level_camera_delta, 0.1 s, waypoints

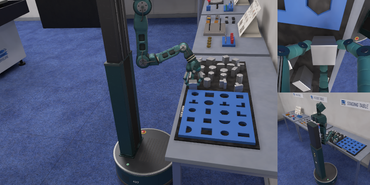R 278 835 1464, 0 100 0, -79 0 61, 54, tips 0 -36 153, 32 18 153, -29 17 152. Base. Camera 1708, -5 51 86, 100 10 0

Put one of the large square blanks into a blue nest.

R500499500500500500484t500519493i476486489m522488490 B500500500
